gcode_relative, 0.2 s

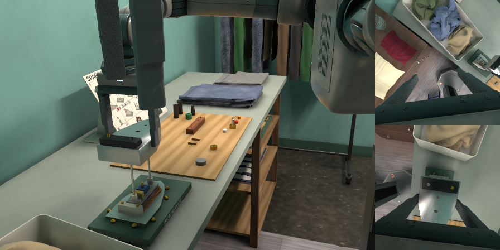R 573 46 217, -1 0 -100, 96 -27 -1, 114. L 444 481 469, 0 0 -100, 50 -86 0, 128. Base. Camera 338 871 565, 11 -93 -35, -99 -10 -4

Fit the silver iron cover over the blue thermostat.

T1 G91 G1 X0.5 Y3.5 Z-16.5 A0.0 B0.0 C0.0 S102.8
